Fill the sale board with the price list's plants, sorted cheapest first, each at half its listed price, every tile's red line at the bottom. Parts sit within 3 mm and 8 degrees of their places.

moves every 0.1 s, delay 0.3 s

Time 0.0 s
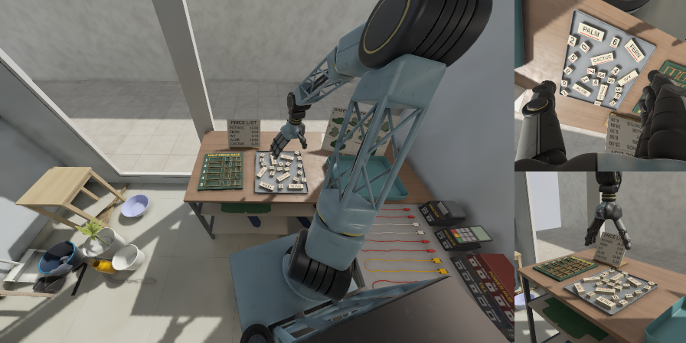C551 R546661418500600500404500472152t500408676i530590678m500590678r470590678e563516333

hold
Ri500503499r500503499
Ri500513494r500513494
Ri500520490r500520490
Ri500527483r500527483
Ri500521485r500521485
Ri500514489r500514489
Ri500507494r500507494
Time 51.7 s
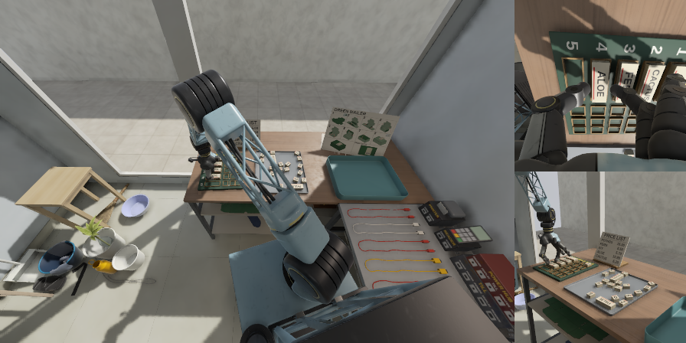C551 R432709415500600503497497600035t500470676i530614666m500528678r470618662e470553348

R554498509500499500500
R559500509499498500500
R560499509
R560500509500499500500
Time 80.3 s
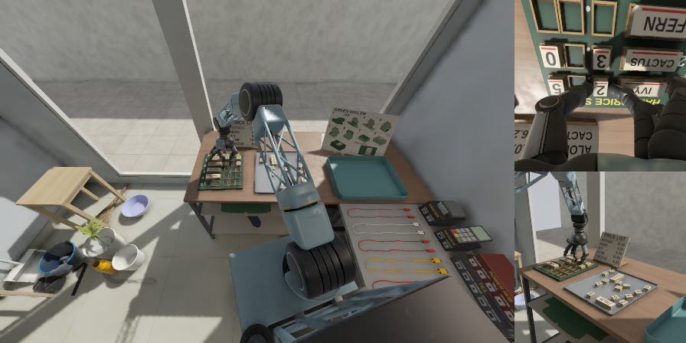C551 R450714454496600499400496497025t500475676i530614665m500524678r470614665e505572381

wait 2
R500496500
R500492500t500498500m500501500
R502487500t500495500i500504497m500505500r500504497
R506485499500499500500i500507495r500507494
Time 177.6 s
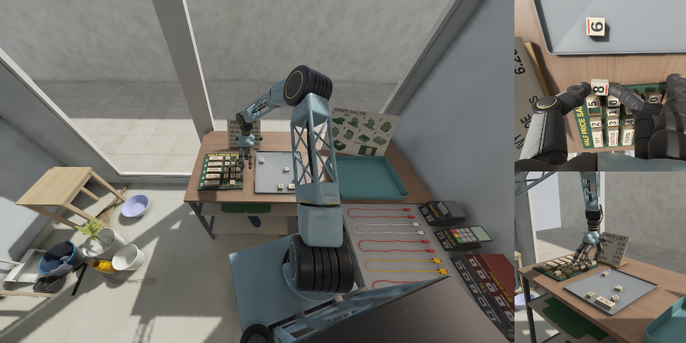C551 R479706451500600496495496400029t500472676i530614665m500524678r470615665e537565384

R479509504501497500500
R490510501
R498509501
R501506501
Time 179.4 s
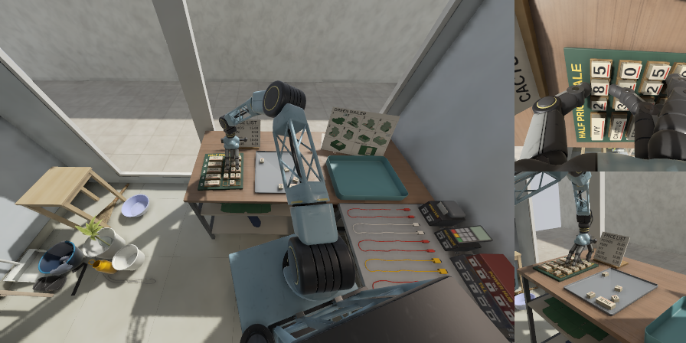C551 R461713454500600497503497400029t500472676i530614665m500525678r470615665e525576388

Rt500498500m500501500
Rm500501500
Rt500498500m500502500
Rt500499500
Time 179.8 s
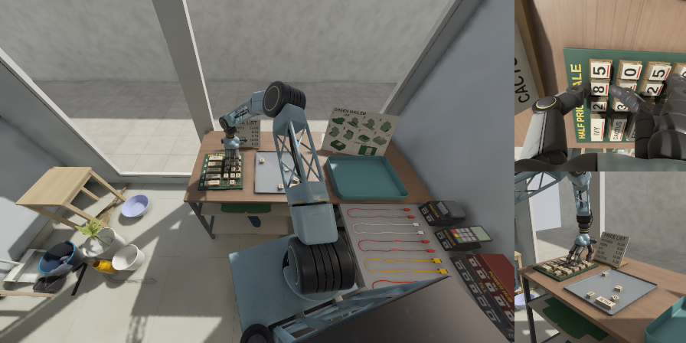C551 R461713454500600497503497400031t500471676i530614665m500526678r470615665e525577388

Rm500501500
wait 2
R500496500m500501501
R500492500t500499500m500503501
R502487500t500498500i500503498m500504500r500503498
R505485499500502500500i500507495m500503500r500506495
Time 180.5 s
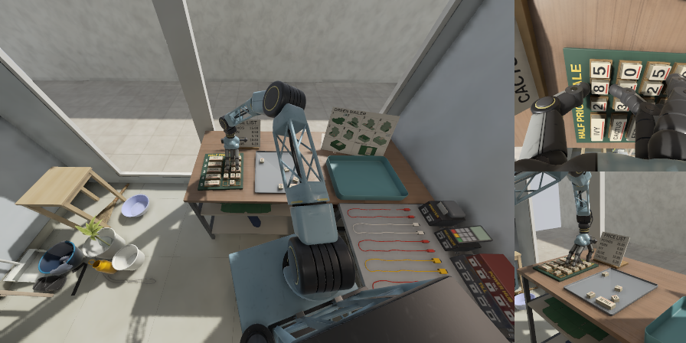C551 R461713454500600497503497400034t500470676i530614665m500527678r470615665e525576388

R516487496500507500500i500508494m500501500r500507494
R529491492499513500500i500507495r500506495
R543494489499519501500r500505497
R552498487500523500500i500502498r500503498
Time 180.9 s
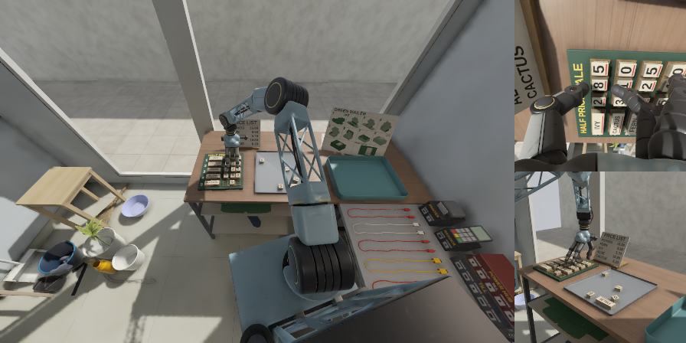C551 R465707454500600497498497400039t500468676i530620661m500530678r470620661e528571386

R556500486500524500500
R556500485500525500500i500503497
R557499485499525500500
R557499485499525500500
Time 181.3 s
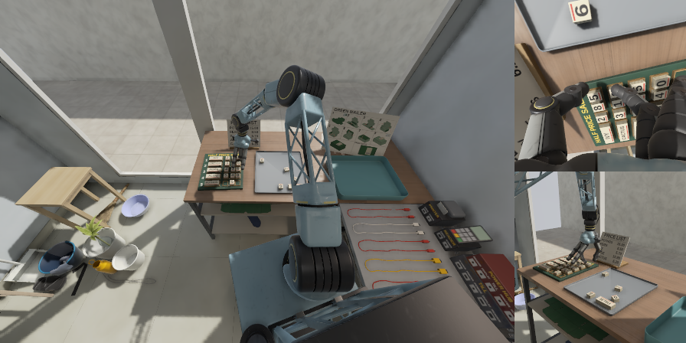C551 R486706448499600497466497406039t500468676i530622660m500530678r470624657e539560381

R557500486499525500500r500501499
R556500485499525500500e518483486
R556500485500525500500e517484486
R556500485500525499500
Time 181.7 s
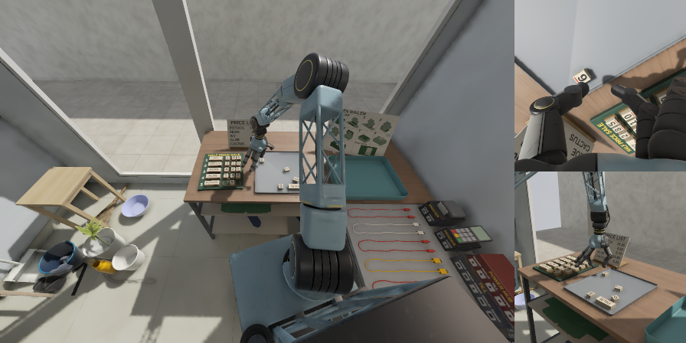C551 R507706442497600498436496423039t500468676i530622659m500530678r470624658e547553376

R557500486499525499500
R554500486499523500500r500502498
R545502488500520500500
R535505491500515500500
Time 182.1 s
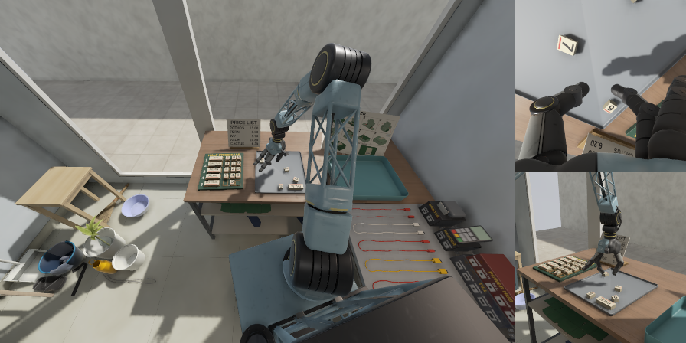C551 R535706435497600499410496457039t500468676i530622659m500530678r470623658e558545369

R520508495500509500500
R509509498
R502507500500501499500
R500505500
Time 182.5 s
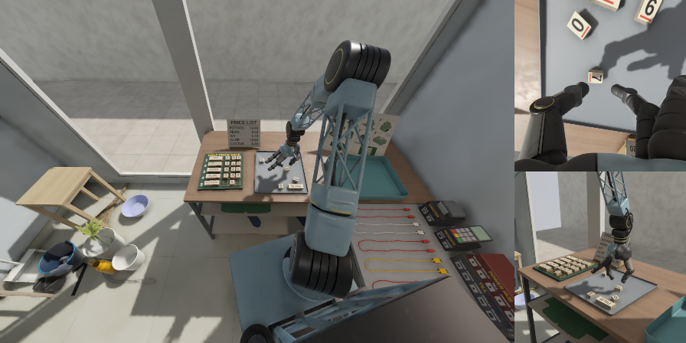C551 R551708431496600500402496480039t500468676i530622659m500530678r470623659e564544366

hold
hold
hold
R499504500
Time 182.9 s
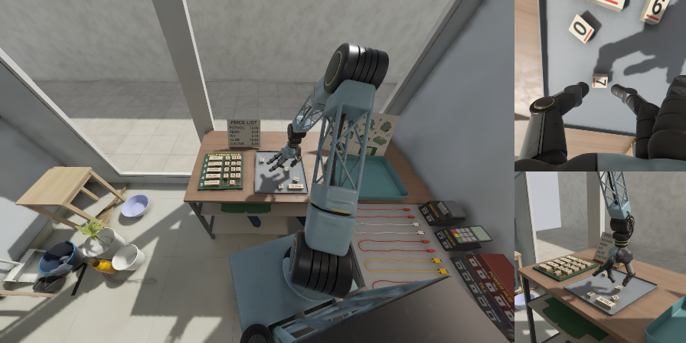C551 R551710431496600500402496481039t500468676i530622659m500530678r470623659e564545368

R500508500
R500511500
R500512500t500502500i500503497m500498500r500502498
R500510500i500502498m500496499r500501499
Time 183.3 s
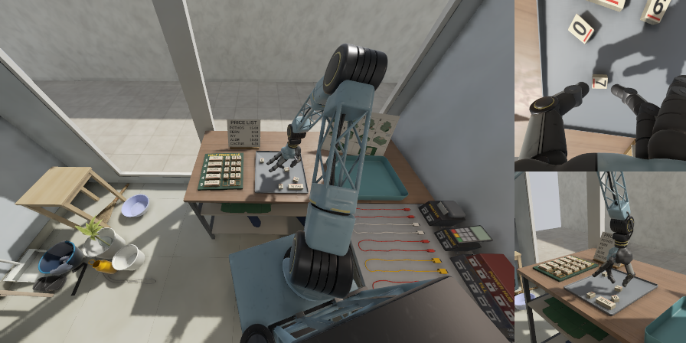C551 R551712431497600499402496481039t500468676i530622659m500530678r470623659e564546369

R500507500t500502499i500499500r500499501
R500503499t500501500i500503497m500499500r500503498
Rt500501500i500503497
Ri500503497
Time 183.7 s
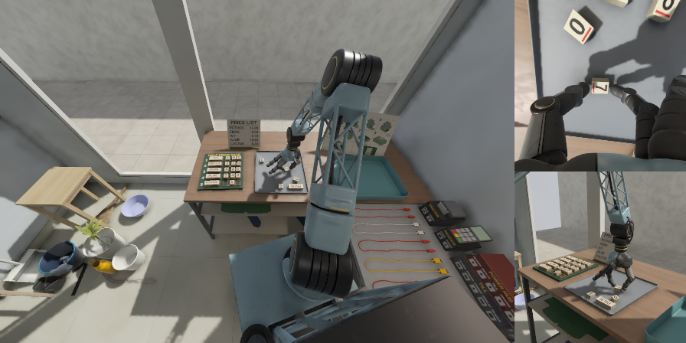C551 R551716431496600499402496481034t500469676i530620661m500527678r470622660e564549371

Rt500501500i500505495m500499500
Rt500504500m500495500
R500500500t500504500i500507494
Rt500501500m500499500
Rt500501500i500504497m500498499r500499500
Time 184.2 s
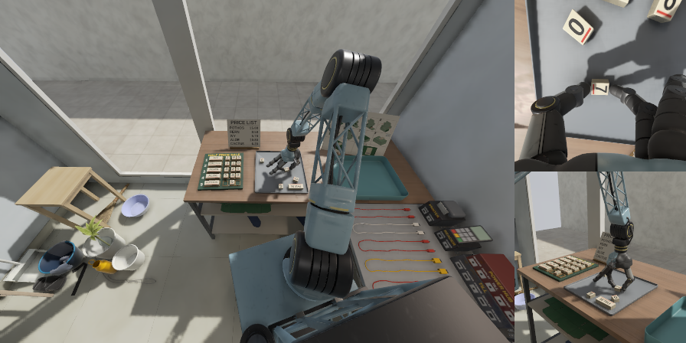C551 R551717431497600500402496481031t500471676i530618663m500526678r470623658e564549371

Ri500499501r500498502
Rt500502499i500497503m500496499r500497502
Ri500497503
hold
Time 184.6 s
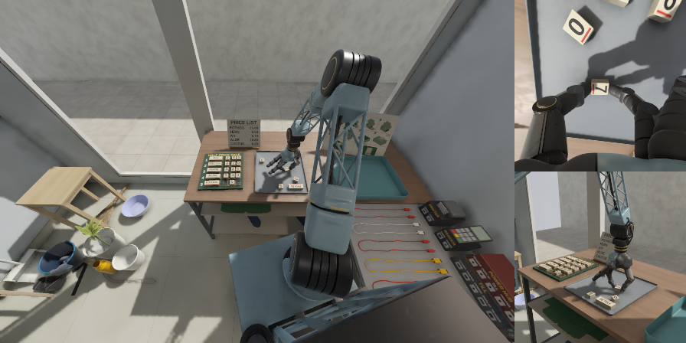C551 R551717431497600500402496481029t500472676i530623659m500525678r470620661e564549371

Ri500498501r500502498
hold
R500499500
R500494500
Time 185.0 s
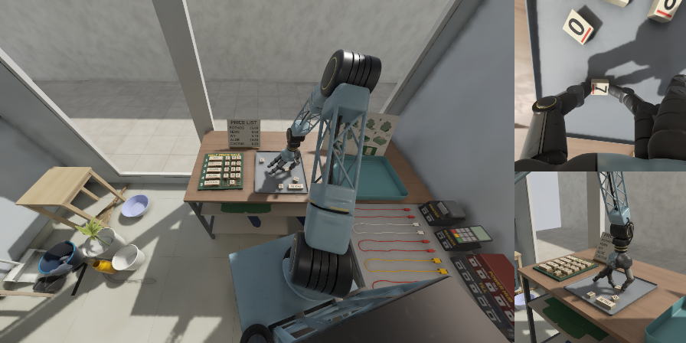C551 R551717431497600500402497481029t500472675i530618663m500524678r470614666e564549371

R500488500
R498482499500501500500
R494479498499503500500
R482480495499509500500
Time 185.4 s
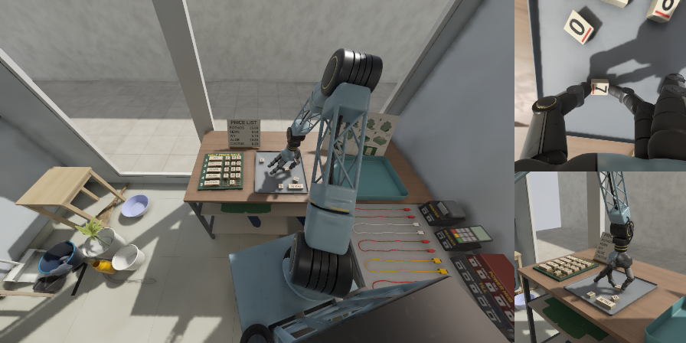C551 R551714431497600500402497481029t500472675i530614666m500524678r470614666e564547370

R468485491500516500500
R455492488500522500500
R448498485500525500500
R446500484500526500500
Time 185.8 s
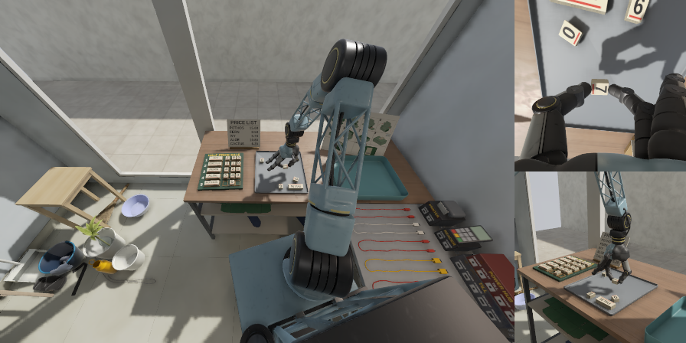C551 R546707429496600499400496491029t500472675i530613666m500524678r470614666e561543366

R447500484500526500500
R448499485500526500500
R449499485499525500500
R450500485499524500500e451498488
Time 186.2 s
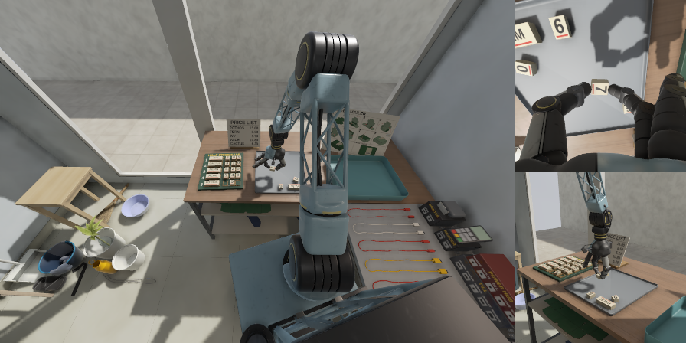C551 R521706422497600501406496534029t500472675i530613666m500524678r470614666e537537363

R451500485500524500500e450499486
R450500485500525500500
R450500485500525500500
R450500486500524500500
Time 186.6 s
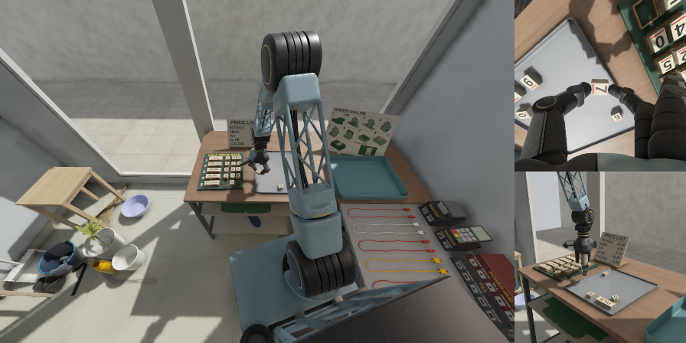C551 R499705416498600502425497567029t500472675i530613666m500524678r470614666e515536358

R450500486500524500500
R450500485500525500500
R450500484501525500500
R452502486501523500500
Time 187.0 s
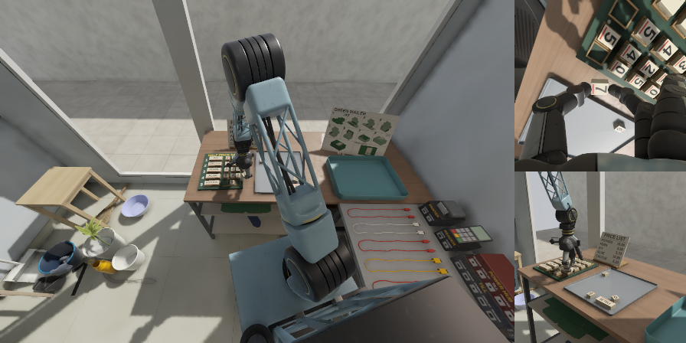C551 R477705410499600503456497590029t500472675i530613666m500524678r470614666e495537350

R458505488500520501500
R471508491500515501500
R486510496500508500500
R495510498
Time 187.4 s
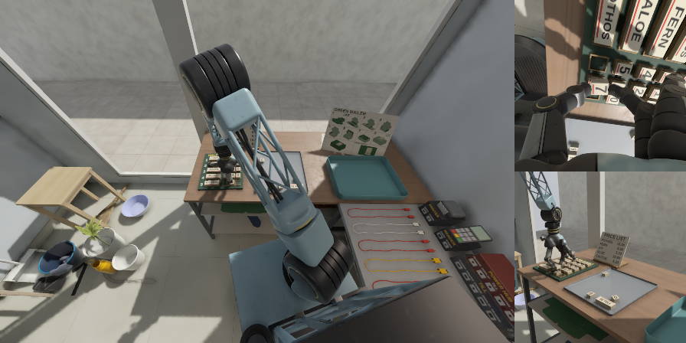C551 R457707403500600503490497599029t500472675i530613666m500524678r470614666e477541341

R499508500
R500504500
hold
hold
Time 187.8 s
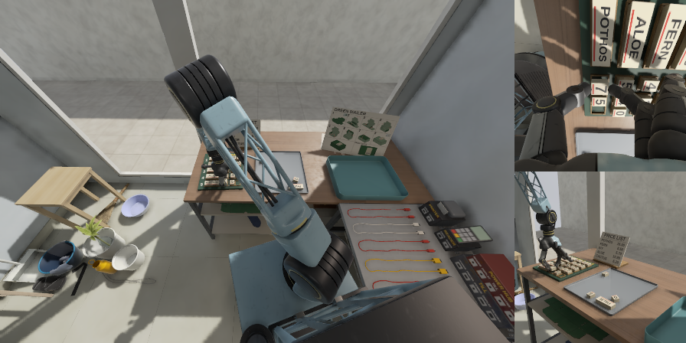C551 R452711402500600503497497600029t500472675i530613666m500524678r470614666e473544340

R501500500
hold
R500500500500501500500
hold
R500502500
